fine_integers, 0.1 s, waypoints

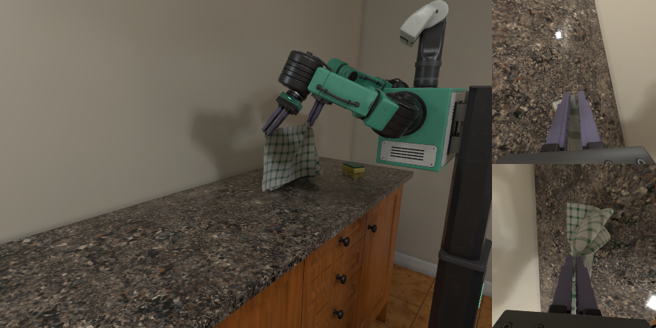R 482 -111 268, 40 9 -91, -91 -1 -40, 5. L 474 183 265, 34 56 -76, 91 -1 40, 12. Camera -171 1014 405, 65 -72 -24, -75 -67 0
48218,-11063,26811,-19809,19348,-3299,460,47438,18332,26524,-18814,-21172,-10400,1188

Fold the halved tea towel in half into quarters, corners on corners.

42656,-10249,22418,-20614,20285,-1783,601,41800,19241,22168,-18866,-20372,-8526,626
